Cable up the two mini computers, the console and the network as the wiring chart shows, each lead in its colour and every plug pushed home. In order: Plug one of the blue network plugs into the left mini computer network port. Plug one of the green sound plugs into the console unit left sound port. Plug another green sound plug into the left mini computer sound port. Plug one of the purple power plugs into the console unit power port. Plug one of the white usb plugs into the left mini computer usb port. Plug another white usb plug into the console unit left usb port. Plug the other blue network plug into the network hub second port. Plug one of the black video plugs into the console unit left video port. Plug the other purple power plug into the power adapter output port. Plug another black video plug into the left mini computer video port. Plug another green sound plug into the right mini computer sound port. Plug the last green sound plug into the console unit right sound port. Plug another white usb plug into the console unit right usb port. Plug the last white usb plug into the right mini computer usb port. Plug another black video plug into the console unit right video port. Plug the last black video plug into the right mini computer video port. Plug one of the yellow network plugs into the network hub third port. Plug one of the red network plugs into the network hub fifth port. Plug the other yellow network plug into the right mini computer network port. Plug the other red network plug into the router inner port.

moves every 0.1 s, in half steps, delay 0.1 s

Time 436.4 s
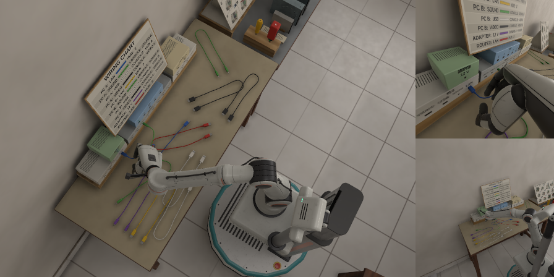C571 R444973379455589502501499600009t524545654i525589657m509562605r486557594l470555585e575884348

R479506428499462501500
R478516427499462501500
R478524430499462501500
R478534430499462501500
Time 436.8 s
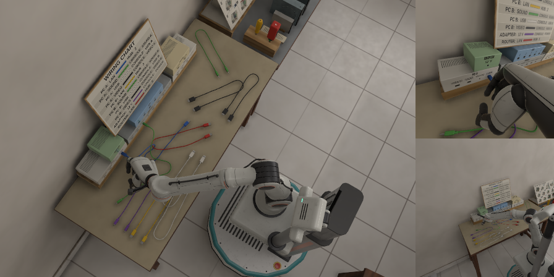C571 R439976361457589489473499596009t524545654i525589657m509562605r486557594l470555585e577884346

R478540430499464501500
R484540447499472501500
R490540466499480501500
R497524486
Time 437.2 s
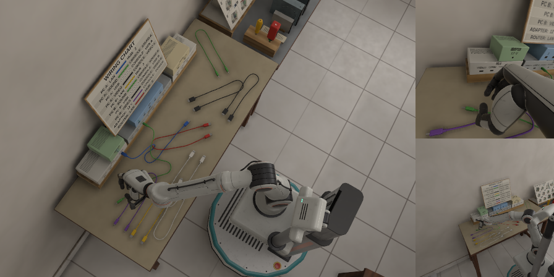C571 R434984346461590478449499586009t524545654i525589657m509562605r486557594l470555585e573885345

R500506497
hold
R501498501497500500500
hold
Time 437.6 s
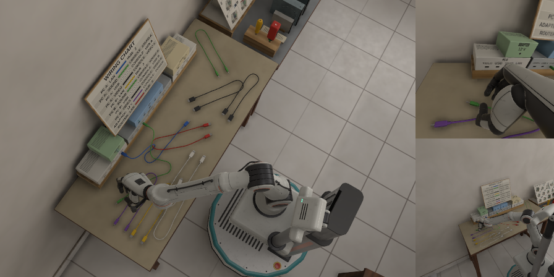C571 R434987344462589476446499584009t524545654i525589657m509562605r486557594l470555585e572886345

hold
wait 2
R503498503
R503496503
hold
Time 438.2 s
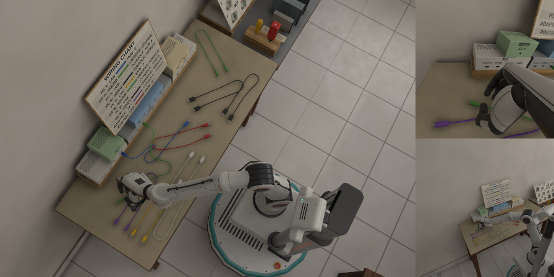C571 R434988344462589475446500584009t524545654i525589657m509562605r486557594l470555585e572886345

hold
R501498501
hold
R494508495501498501500
R478524482
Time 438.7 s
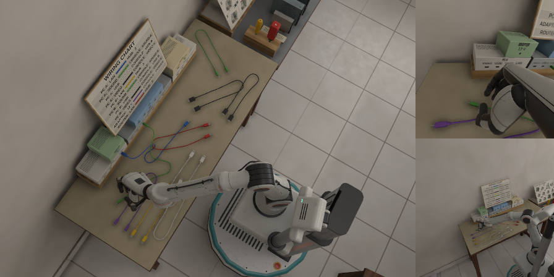C571 R433987344462589475446500584009t524545654i525589657m509562605r486557594l470555585e572885345

R474536478
R485540486
R496530496
hold
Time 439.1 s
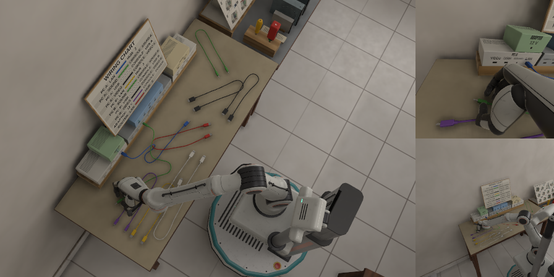C571 R429996341462589476445500583009t524545654i525589657m509562605r486557594l470555585e565889344

R503500500
hold
Rt500500501
Rt500504500i501495500
R503502500
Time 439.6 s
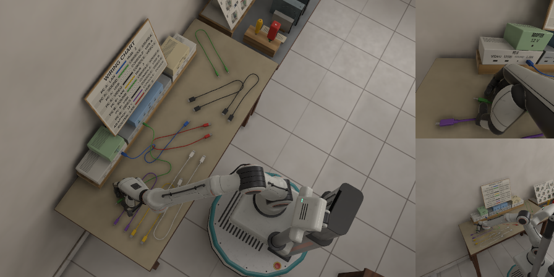C571 R429996341462589475445499583008t524546654i525588657m509562605r486557594l470555585e564889343

Rt500504500i501495500
Ri500495500
Ri500495500
Rt499503500i500495500
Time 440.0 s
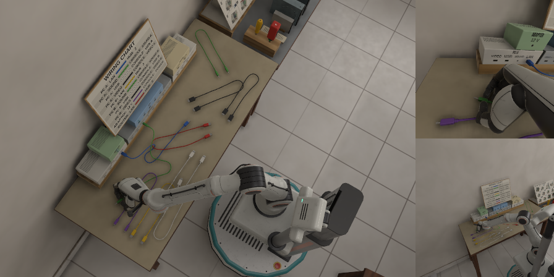C571 R429996340462589475445500583001t525549654i526581657m509562605r486557594l470555585e564889343

Rt499504500i500495500
Ri500499500
Rt500502499i501498498m499500499r500500499l500501499
Rt500505497i501494496m500500496r500500496l500501497
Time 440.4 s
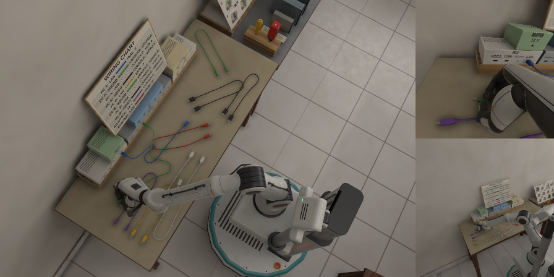C571 R429996340462589475445499583000t525551655i526579657m509562605r486557594l470555585e564889343

Rt501507496i502491495m500499495l501501496
Ri501492496m500500495r500500496l501501496
Rt500508497m500500495r500500496l501501496
Rm500500496r500500496l501501497
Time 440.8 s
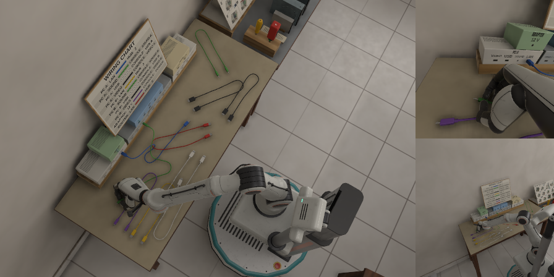C571 R429997340462589475445500583000t525551653i526577656m509561599r486557589l470557580e564889343

Rm500500496r500501496l500501497
Rm500500496r500501496l500501497
Rm500500496r500501496l500501497
Rm500500496r500501496l500501497
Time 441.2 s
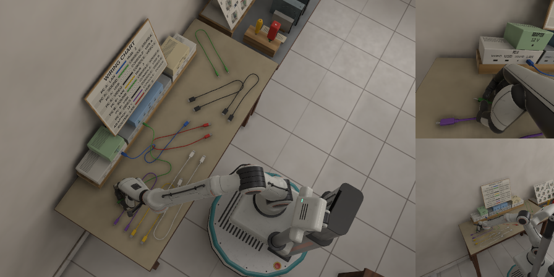C571 R429996340462589475445500583000t525551653i526577656m509562594r486558584l470558576e564889343

hold
Rm500502498r499502498l500501498
hold
R508490500t501512495i502488494r499502499
R518474495t501513494i503487493
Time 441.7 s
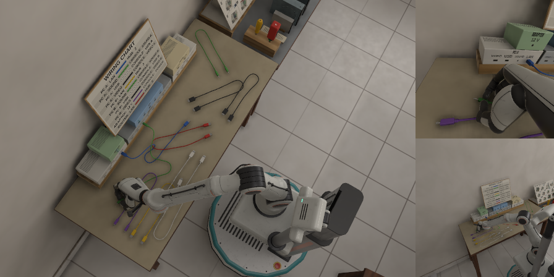C571 R429996340462589475445500583000t525551653i526578656m509563590r486560580l469560573e564889343

R525450496500508500500t501512495i502488493m500501499
R530432506500522500500t501510496i502489494r500501499
R529430516501530501500t501509497i501491496
R523440525503534500500t501510496i502489495
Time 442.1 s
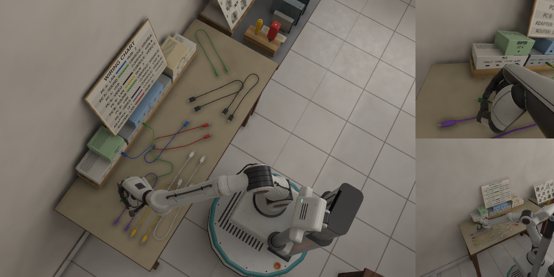C571 R434985341459589480454499589000t525552654i526577657m509564589r486561580l469560572e571886343

R516454529503534500500t502512495i503488493
R515466531503534500500t502514494i503487492
R515476531503536500500i502486491
R516486529501536499500
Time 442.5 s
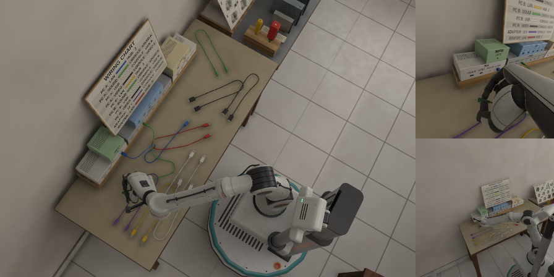C571 R437976348454589493478497598000t525552654i527577657m509564589r486561579l469560572e573885342

R515492531504536498500t502514493
R515498531504536498500
R514500529503538500500
R515500531501538499500
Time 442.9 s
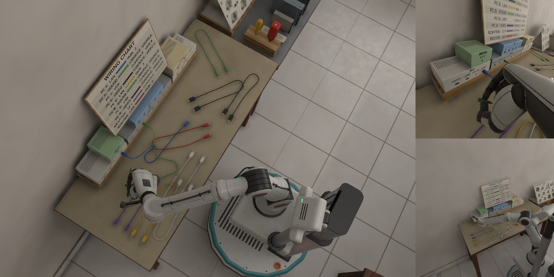C571 R440975355454589506505495600000t525552654i526577657m509564589r486561579l469560572e569887340

R515500531503536497500
R514502532504536498500
R512504531504536498500
R515506531501536499500
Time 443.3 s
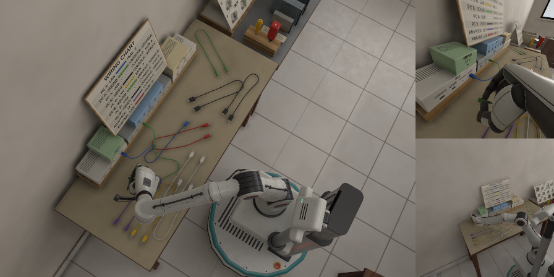C571 R443975363459589520531493595000t525552654i526577657m509564589r486561579l469560572e562891339

R510508534501536499500
R503510538503536497500
R490516537503528497500
R476520535501516499500
